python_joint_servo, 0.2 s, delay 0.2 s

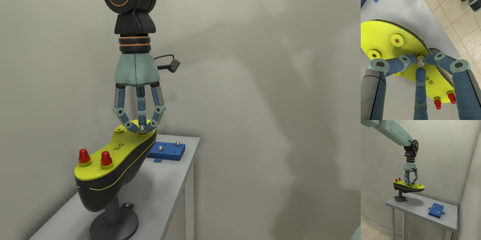R joints 17 13 86 3 69 -118, 471 -139 187, 0 0 -100, -18 98 0, 19, tips 0 -18 147, 15 9 147, -15 8 147. Torso joints 152. Base. Camera 349 329 368, 8 -94 -34, -100 -7 -3
arm.servo_j([0.298, 0.235, 1.502, 0.061, 1.213, -2.067])
arm.gripper.move(0.019)
arm.move_thumb(0.000, -0.018, 0.147)
arm.move_index(0.015, 0.009, 0.147)
arm.move_middle(-0.015, 0.008, 0.147)
torso.move(0.152)
base.move(0.000, 0.000, 0.000)

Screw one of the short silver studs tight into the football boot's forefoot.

arm.servo_j([0.297, 0.236, 1.500, 0.059, 1.215, -2.899])
arm.gripper.move(0.000)
arm.move_thumb(0.000, -0.011, 0.147)
arm.move_index(0.010, 0.006, 0.147)
arm.move_middle(-0.009, 0.005, 0.147)
